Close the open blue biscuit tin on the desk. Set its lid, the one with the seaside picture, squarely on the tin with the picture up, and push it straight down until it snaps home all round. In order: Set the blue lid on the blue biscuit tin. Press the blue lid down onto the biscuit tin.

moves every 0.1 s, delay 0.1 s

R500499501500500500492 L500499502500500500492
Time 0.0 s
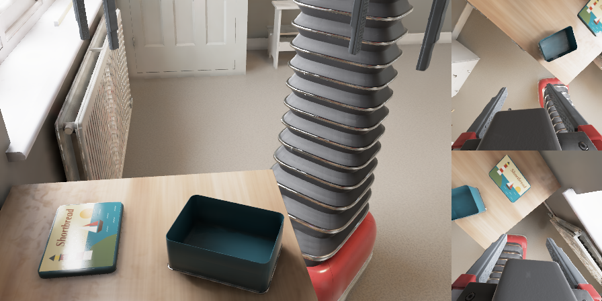C532 R438572462500600500422500562080e457501509 L554552390500600500421500562080e584490429

R498500500499500501500 L493501501498499501500
R495501497497501503478 L482505500496499502478
R489502493495502505500 L465509499493497504500
R484503490492502507485 L450513499490496506485
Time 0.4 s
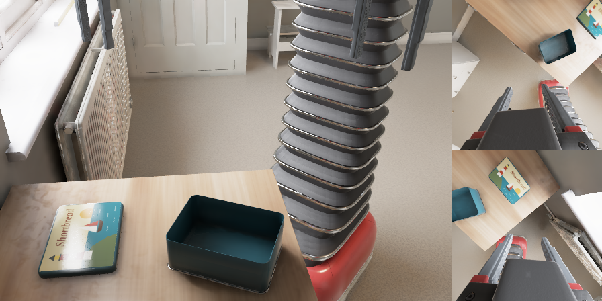C532 R437572461498600498422500562058e457502509 L551553390499600497421501561058e583490430

R482503488491502508500 L445514500489495506500
R484503489492502507500 L451513500490496506500
R486502491493502507500 L459510501491497505500
R488501491494502506486 L464508499491497505486
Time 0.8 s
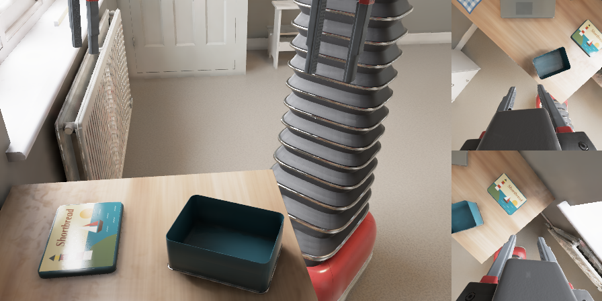C532 R431574457490599490424499564043e457503511 L534558389493599487418502557043e574493433

R487502490493502507500e500502500 L456510498490497506500e454563517
R483502487491502508485e503529503 L447514499489496508485e442571524
R480504486490502509500e504533504 L439519499488494509500e437565528
R478505486489503509484 L433524499487491509484e434556533
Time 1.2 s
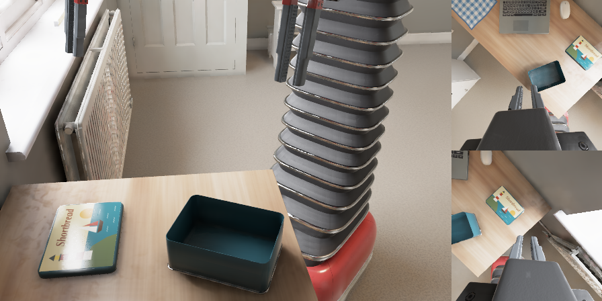C532 R427574453482597483425498566015e458504511 L520559387487596476417503556015e564504437

R476505487489504510500e504523504 L432523500486492508500e438545534
R478503485489503510500e507527501 L435518499485493507500e442537531
R479502484489503511500e511534498 L436516498485494508500e450532527
R479502485489503510500e512535496 L436517498485494508500e457527522
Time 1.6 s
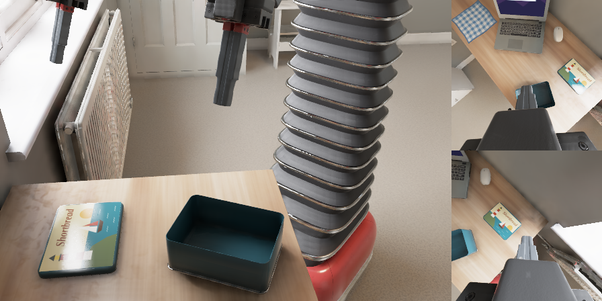C532 R419576448472592472427499569000e459514513 L497567387482590461412502547000e544521447

R479504486489503510500e511533497 L435517497485495508500
R479503485489503510500e511531495 L435516498485495508500
R480503484489503511500e513531493 L436514498485495508500
R480503485490503511500e513531490 L437515499485495509500
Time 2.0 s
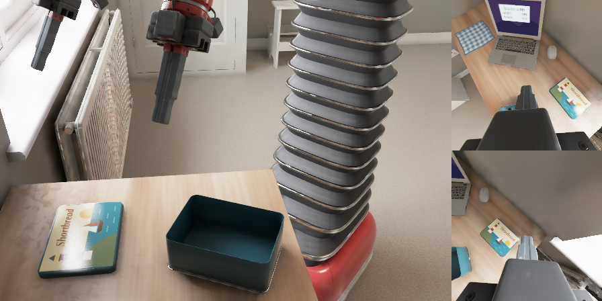C532 R412577442461584462430500571000e463525512 L475574385478582446409502541000e530528452

R483503488491503509500e511528491 L445512499487495508500
R486501491493502508500e508523491 L457508499490496507500
R493502495e505515494 L474504501494498504500
hold
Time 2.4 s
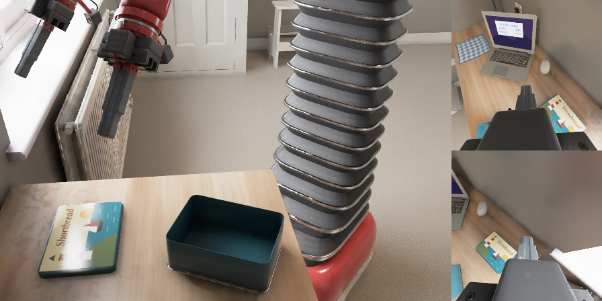C532 R406579438453576456432500573000e467534509 L457578384476572435406501535000e517529456

L498497500498500502500
R502498500499500501500
R502498500
hold
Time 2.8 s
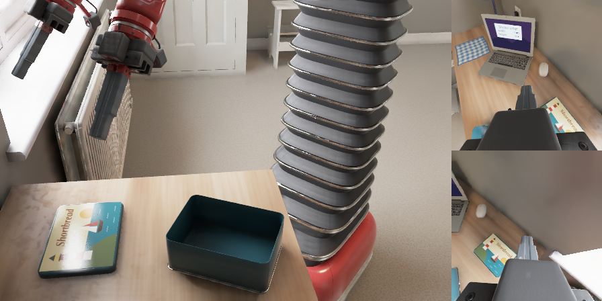C532 R405579438451575455432500573000e468536509 L456579384475570433406500535000e515529457

hold
R501499501
hold
R502498502 L502497502
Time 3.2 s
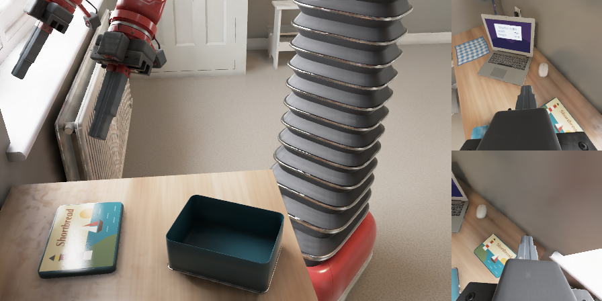C532 R405579438451574455432500573000e468536509 L455579384475570433406500535000e515529457

L502497502
hold
hold
hold
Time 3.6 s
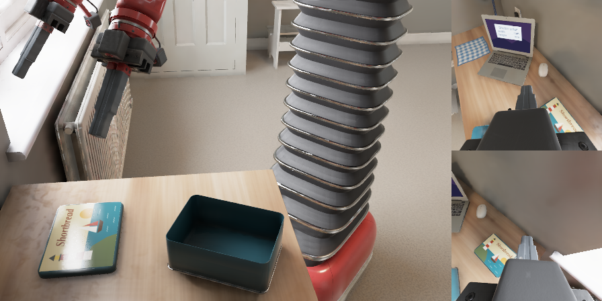C532 R405579438451574455432500573000e469536509 L456578384475570433406500535000e516530457

R501500500 L502501501
R502503500e497504499 L502504501e499503498
R502509501e497510499 L502509501e499508498
R502515501e498516499 L502515501e499514498
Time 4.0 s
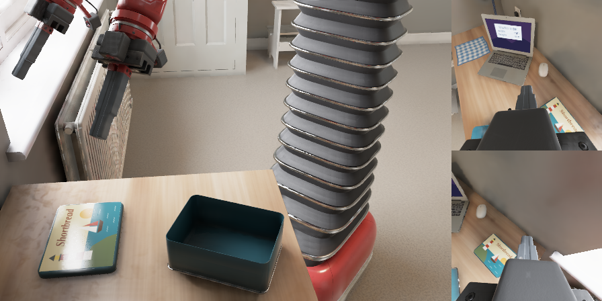C532 R405579438451574455432500573000e468537509 L456579384475570433406500535000e516530457

R501520501e498521499 L501520500e498519498
R501525501e498525499 L501526500e498524498
R501530501e498529499 L501531501e498527498
R501529501e498528499 L501529501e499526499
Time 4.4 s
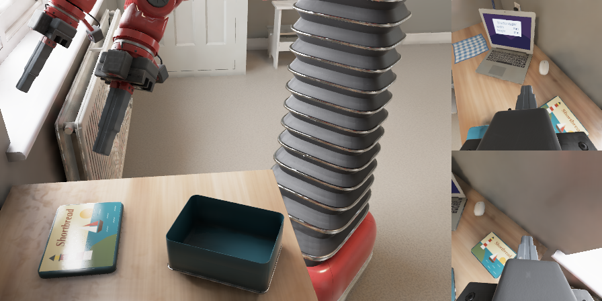C532 R405587438451574455432500573000e469543509 L456587384475570433406500535000e516536457

R501525501e497525499 L501525501e499524498
R502524501e498525499 L502524501e499524498
R502523501e497524499 L502523501e499523498
R501525501e498526499 L502525501e499524498
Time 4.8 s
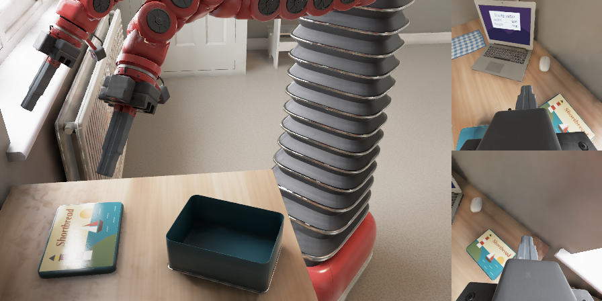C532 R405596438451574455432500573000e469552509 L456596384475570433406500535000e516546457

R501524500e497525499 L501523501e498523498
R501525501e497526499 L501525501e498524498
R502524500e498525499 L501524501e498524498
R501524501e498525499 L501524501e498523498
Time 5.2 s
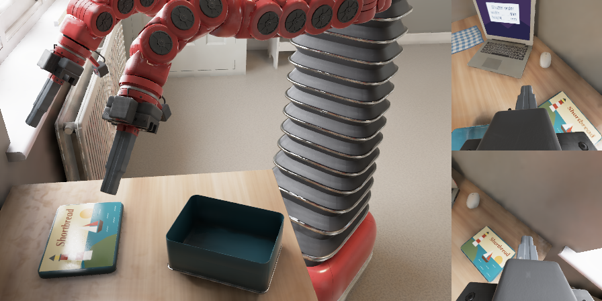C532 R405605438451574455432500573000e469561509 L456605384475570433406500535000e516554457

R501522501e497523499 L501522501e499521498
R501523501e498524499 L501523501e499522498
R502523501e498524499 L501524500e499523498
R502524501e498525499 L501524501e499523498
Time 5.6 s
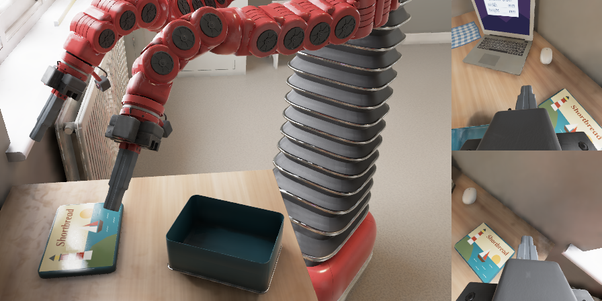C532 R405613438451574455432500573000e469569509 L456613384475570433406500535000e516563457

R502523500e497524499 L501523501e499523498
R501525501e497526499 L502525501e499525498
R501525501e497526499 L502525500e499525498
R501525501e498526499 L501525500e498524498
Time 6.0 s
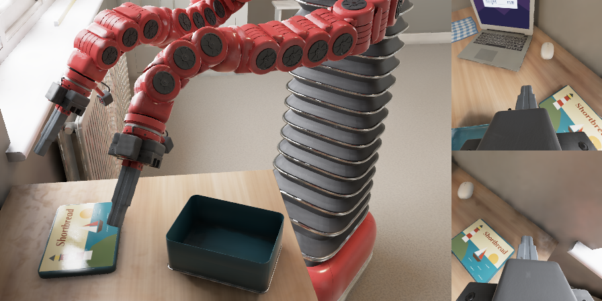C532 R406622438451574455432500573000e469578509 L456622384475570433406500535000e516571457

R501523500e498524499 L501523501e498522498
R501522501e498523499 L501522501e498522498
R501520501e497522499 L501520501e499520498
R501522501e498524499 L501522501e499522498
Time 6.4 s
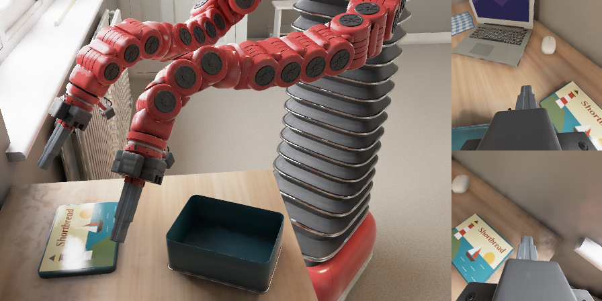C532 R405630438451574455432500573000e469586509 L456630384475570433406500535000e516580457

R501523500e497525499 L501524501e499523498
R501526500e498527499 L501525500e499525498
R502524500e498526499 L501524500e499525498
R501521501e498524499 L501520501e499523498
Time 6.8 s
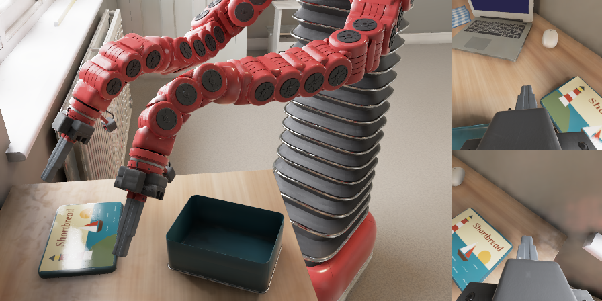C532 R405639438451574455432500573000e468595509 L456639384475570433406500535000e516588457

R501515501e498518499 L501515501e499517498
R501509501e497512499 L501509501e499510498
hold
hold
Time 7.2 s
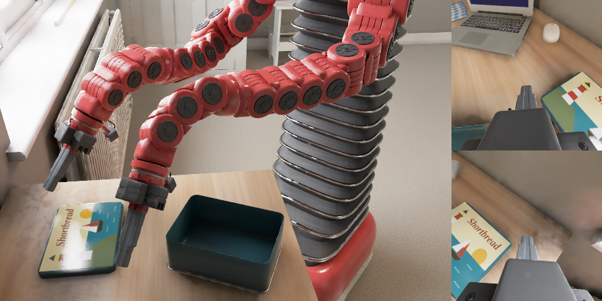C532 R406644438451574455432500573000e468601509 L456644384475570433406500535000e516595457

hold
hold
R503511497e502509496 L499510502
R506520494e507518491 L497520505
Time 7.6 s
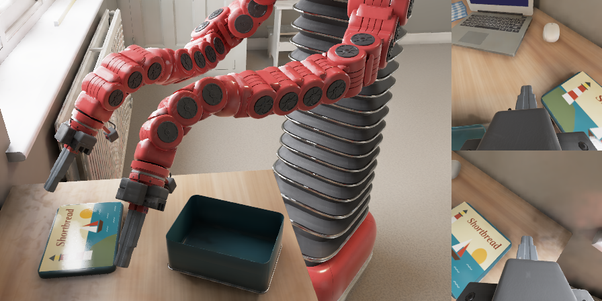C532 R406644438451574455432500573000e468602509 L456644384475570433406500535000e516595457

R508524492 L495524507
R508518492 L495518507
R507509493 L496509508
R508503494 L496503508
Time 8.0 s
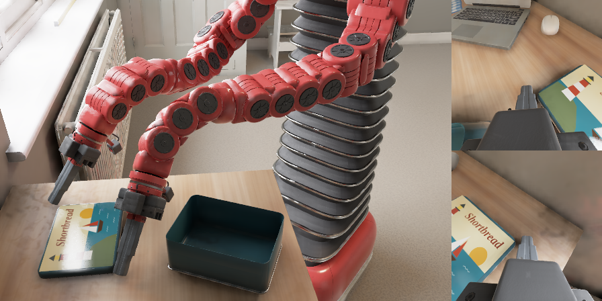C532 R407651435451574455432500573000e471607506 L454651386475570433406500535000e514598458

R506500496 L497500507
R504498498 L498498504
R503492498 L499491504
R504482498 L499481504
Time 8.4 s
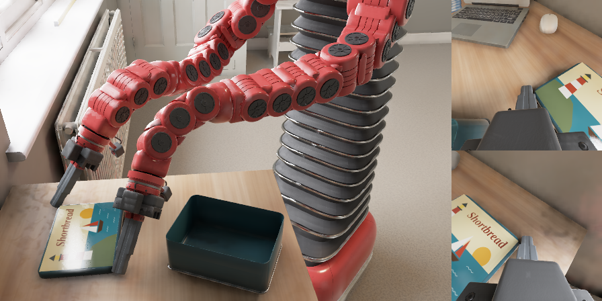C532 R409652434451574455432500574000e472608505 L453651387475570433406500534000e513599460

R505463498e500484492 L501463503
R507447498e502477490 L503448503
R510441497e502472490 L505441502
R513447497 L508447502
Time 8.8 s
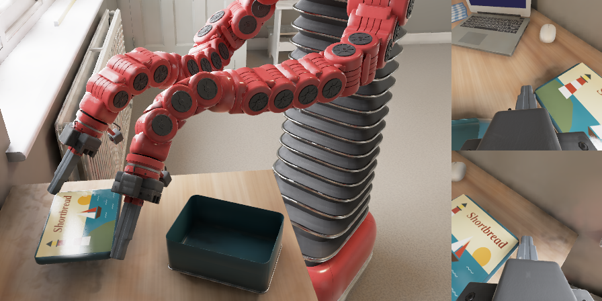C532 R409640434451574455433500574000e473604504 L454640387475570433406500534000e514594460

R511465497 L506465501
R508481497 L503481502
hold
hold
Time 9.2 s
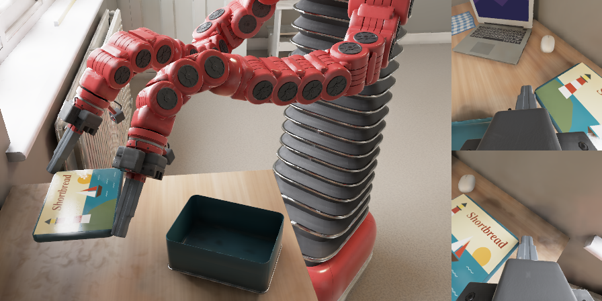C532 R412629434451574455433500574000e473596502 L456629387475570433406500534000e515588459

hold
R508496494500496500500e500500497 L509497505500499500500
R514494489500492500500e501500495 L522496507500496500500
R524492481500486500500e500497496 L540494509501493500500
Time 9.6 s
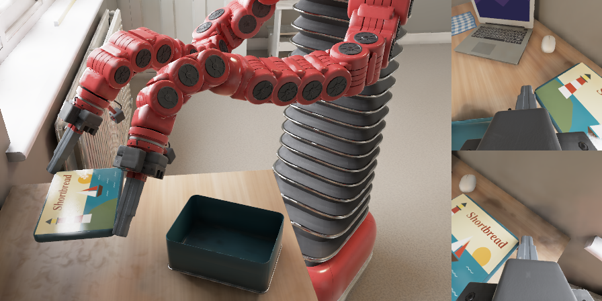C532 R412629433451575455431500573000e474596502 L458628387476570432406501533000e516588459

R532491475500482499500e498493498 L553493511501489501500
R538491470500479499500 L560493513502488501500
R540492468501478499500 L562495515502486500500e504522537
R543494467501477499500 L562496516502486500500
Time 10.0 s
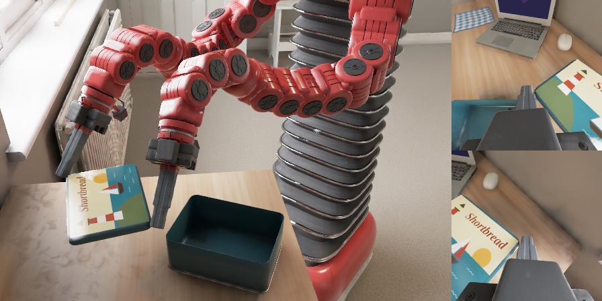C532 R421627426460575447419499559000e474594501 L475626390483570431403499523000e520596467

R545495466501477499500 L562498517501485499500
R548495465500476499500 L561498518501485499500
R550497464500476499500 L560500518501485499500
R551498464500476499500 L558501519502485499500
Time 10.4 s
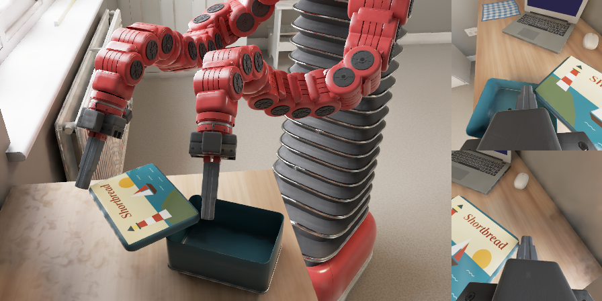C532 R435626415475576440407498537000e472589499 L496625395494571430400498506000e521601480

R554500464500476499500 L556503519502485499500
R556501464500476499500 L554502519501485499500
R558502464500476499500 L552502518501485499500
R560503464500476499500 L550504519501485500500e503505517
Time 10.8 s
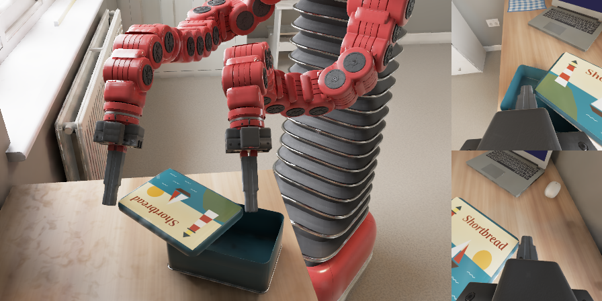C532 R451626403491577436401497511000e471584494 L515627401506572431401499489000e521604488

R560504465500477499500 L548506518501485500500
R553504471500481499500 L539506515501488500500
R542502479500485499500 L528504511501491500500
R527501489 L515501507500495500500
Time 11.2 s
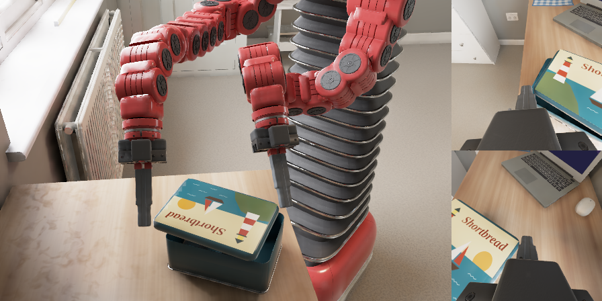C532 R468628392506577437401498488000e475578485 L530629407517573434403499474000e522606493

L506500504500497500500
R508499499500498499500
hold
hold
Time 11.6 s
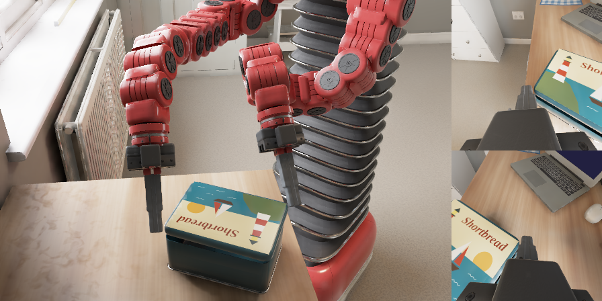C532 R472629390510577437402498483000e477577482 L533629408520573435405499470000e522607494

hold
hold
R503503502 L497503502
R503507502 L496508503
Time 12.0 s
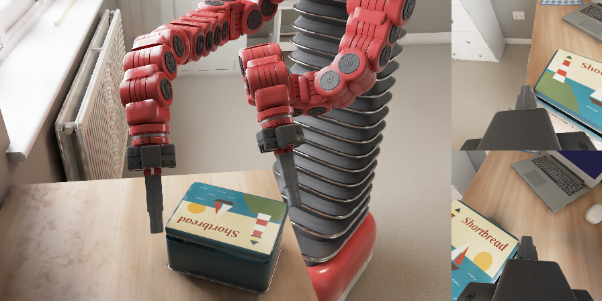C532 R472629390510577437402498482000e477577482 L534629408520573435405499470000e522607494

R503510503 L496511503500500500500
R503509503500498499500 L496510503
R503506504 L496506503
R503503504 L496503504
